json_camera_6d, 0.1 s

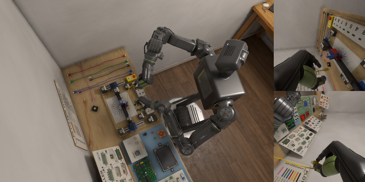R -2 -25 983, -72 53 45, 42 84 -34, 2, tips 16 33 125, 16 56 127, 7 45 65, -10 42 58, -22 41 53. L 0 109 1284, -67 53 51, 41 85 -33, 16, tips 15 -25 124, 15 -68 125, 6 -43 74, -10 -40 66, -22 -39 60. Base. Camera 1424, 3 -38 -92
{"right": {"position": [-0.002, -0.025, 0.983], "rotation": [0.558, 0.058, 0.828, 0.415, 0.844, -0.339], "gripper": 0.002, "thumb": [0.016, 0.033, 0.125], "index": [0.016, 0.056, 0.127], "middle": [0.007, 0.045, 0.065], "ring": [-0.010, 0.042, 0.058], "little": [-0.022, 0.041, 0.053]}, "left": {"position": [0.000, 0.109, 1.284], "rotation": [0.613, 0.014, 0.790, 0.411, 0.848, -0.334], "gripper": 0.016, "thumb": [0.015, -0.025, 0.124], "index": [0.015, -0.068, 0.125], "middle": [0.006, -0.043, 0.074], "ring": [-0.010, -0.040, 0.066], "little": [-0.022, -0.039, 0.060]}, "base": [0.000, 0.000, 0.000]}

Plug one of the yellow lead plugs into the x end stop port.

{"right": {"position": [-0.002, -0.025, 0.983], "rotation": [0.558, 0.057, 0.828, 0.415, 0.844, -0.339], "gripper": 0.000, "thumb": [0.017, 0.043, 0.123], "index": [0.018, 0.046, 0.124], "middle": [0.007, 0.045, 0.064], "ring": [-0.010, 0.042, 0.058], "little": [-0.021, 0.041, 0.053]}, "left": {"position": [-0.001, 0.109, 1.285], "rotation": [0.621, 0.029, 0.783, 0.387, 0.857, -0.339], "gripper": 0.016, "thumb": [0.015, -0.025, 0.124], "index": [0.015, -0.068, 0.125], "middle": [0.006, -0.043, 0.074], "ring": [-0.010, -0.040, 0.067], "little": [-0.021, -0.039, 0.060]}, "base": [0.000, 0.000, 0.000]}
